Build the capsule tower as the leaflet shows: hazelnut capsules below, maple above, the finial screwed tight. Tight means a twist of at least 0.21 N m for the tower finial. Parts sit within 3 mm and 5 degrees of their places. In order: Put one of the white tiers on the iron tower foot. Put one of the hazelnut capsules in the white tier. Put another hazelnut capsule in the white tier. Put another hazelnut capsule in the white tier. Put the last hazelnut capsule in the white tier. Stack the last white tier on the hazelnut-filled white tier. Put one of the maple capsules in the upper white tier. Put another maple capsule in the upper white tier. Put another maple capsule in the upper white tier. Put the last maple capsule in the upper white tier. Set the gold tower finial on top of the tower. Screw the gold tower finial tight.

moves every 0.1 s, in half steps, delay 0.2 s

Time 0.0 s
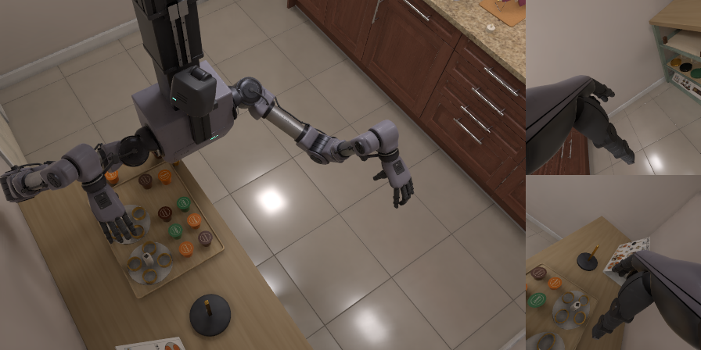C560 R405820396500600500556500417096t515488623i526605624m505606625r484606622l460602603e326818422 L612854439500600500444500583096t515512623i526395624m505394625r484394622l460398603e563870490

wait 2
Rr501490501l500498501
Rr504458494l505476507
Rr505437467l511447495
Rr504448447l512439467
Rr501477457l507461453
Rr500496479l502489465
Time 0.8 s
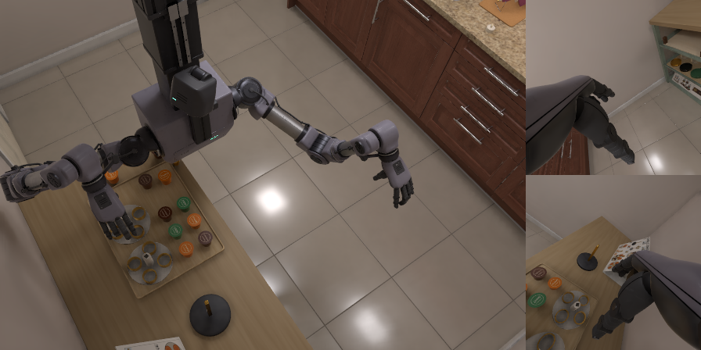C560 R405820396500600500556500417096t515488623i526605624m505606625r488563614l466575610e326818422 L612854439500600500444500583096t515512623i526395624m505394625r484394622l460398603e563870490

Rr500499493l499502485
Rr500500495l500501494
R500498500r500501496 L500498500
R500492500e500492500 L500492500e500492500
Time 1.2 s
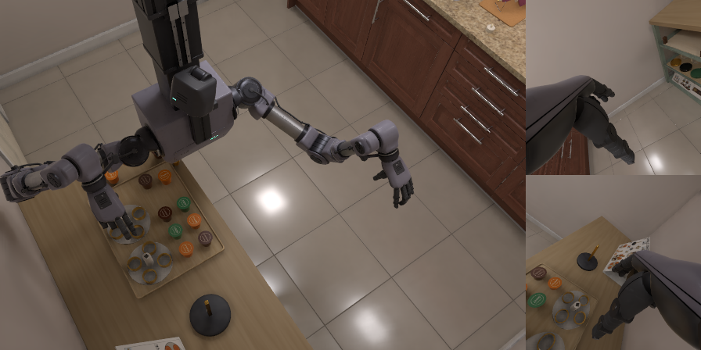C560 R405820396500600500556500417096t515488623i526605624m505606625r489539570l473537563e326818422 L612854439500600500444500583096t515512623i526395624m505394625r484394622l460398603e563870490

R500482500e502486496 L500482500e500482500
R500474500e502476496 L500474500e500474500
R500468500e500468498 L500468500e500468500
R500460500e498454508 L500460500e500460500
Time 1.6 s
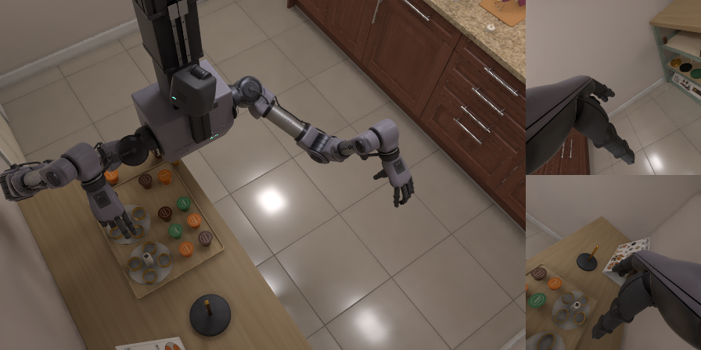C560 R405818396500600500556500417096t515488623i526605624m505606625r489540566l473537560e326816423 L612852439500600500444500583096t515512623i526395624m505394625r484394622l460398603e563868490

R502454500e493440520 L500454500e500456496
R502448500e493432528 L500448500e502452494
R500454500e498450510 L500456500e500456498
R500458500e500460500 L500460500e500460500
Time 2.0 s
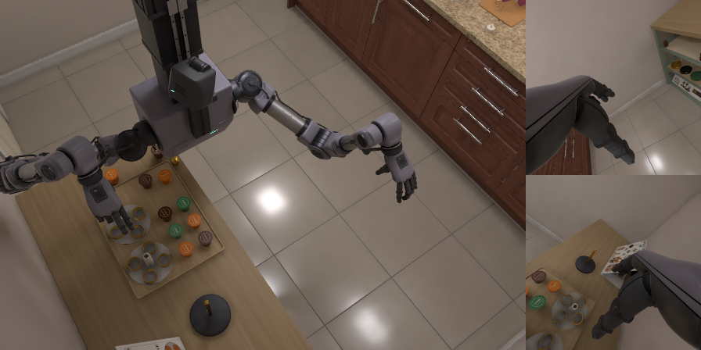C560 R405809396500600500556500417096t515488623i526605624m505606625r489540566l473537560e325806425 L612843439500600500444500583096t515512623i526395624m505394625r484394622l460398603e564860490

R500460500e500460500 L500458500e500460500
R500462500e500462496 L500458500e500460500
R500462500e500462498 L500462500e500462500
R500462500e500462500 L500464500e500462500
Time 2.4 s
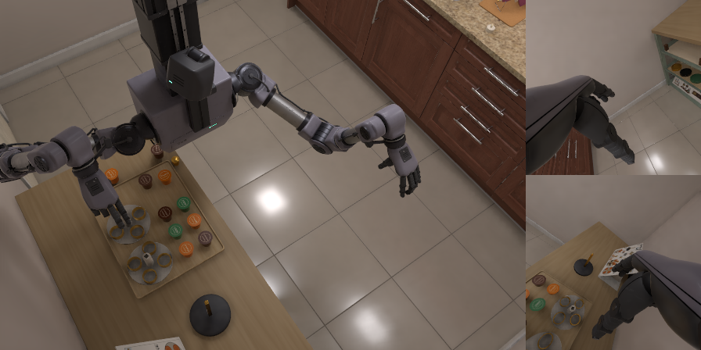C560 R405799396500600500556500417096t515488623i526605624m505606625r489540566l473537560e325795427 L612833439500600500444500583096t515512623i526395624m505394625r484394622l460398603e564850489

R500460500e500462498 L500462500e500460500
R500460500e500460500 L500460500e500460500
R500460500e500458502 L500460500e500460500
R500460500e500460498 L500460500e500460500
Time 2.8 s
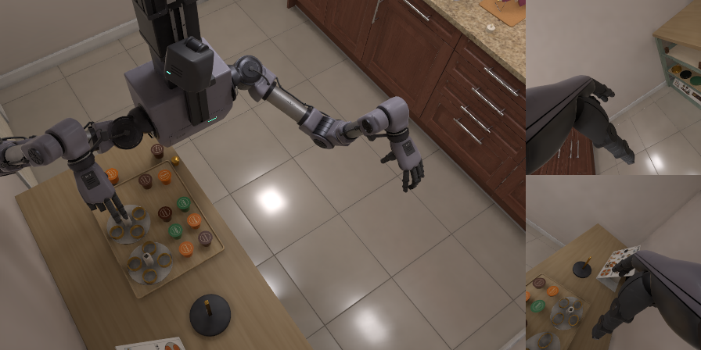C560 R405791396500600500556500417096t515488623i526605624m505606625r489540566l473537560e325787427 L612825439500600500444500583096t515512623i526395624m505394625r484394622l460398603e564842489

R500462500e502464494 L500462500e500460502
R500460500e500458502 L500458500e500460500
R500460500e500456504 L500460500e500460498
R500460500e500460500 L500460500e500460500
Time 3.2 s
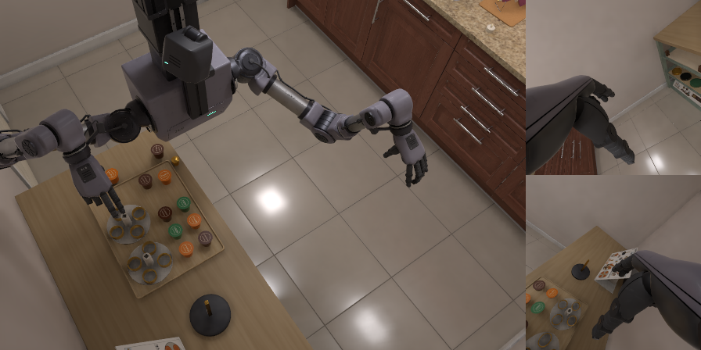C560 R405782396500600500556500417096t515488623i526605624m505606625r489540566l473537560e325778427 L612816439500600500444500583096t515512623i526395624m505394625r484394622l460398603e564833489

R500464500e502466494 L500464500e500462502
R500460500e500460500 L500460500e500460500
R500462500e500462498 L500462500e500462500
R500460500e500460500 L500460500e500460500
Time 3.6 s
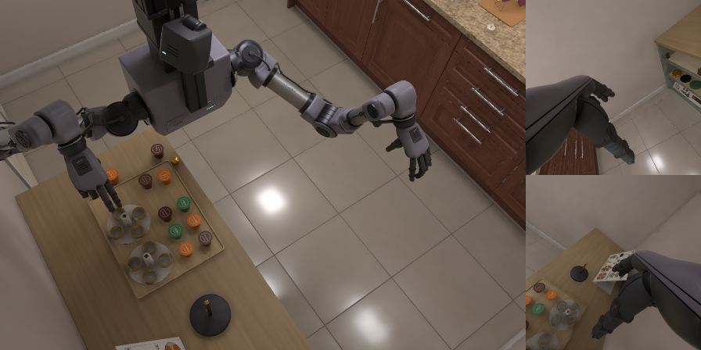C560 R405773396500600500556500417096t515488623i526605624m505606625r489540566l473537560e325769427 L612807439500600500444500583096t515512623i526395624m505394625r484394622l460398603e564824489

R500458500e500458500 L500460500e500458500
R500462500e500462496 L500462500e500460502
R500460500e500462498 L500460500e500460500
R500458500e500458500 L500458500e500458500
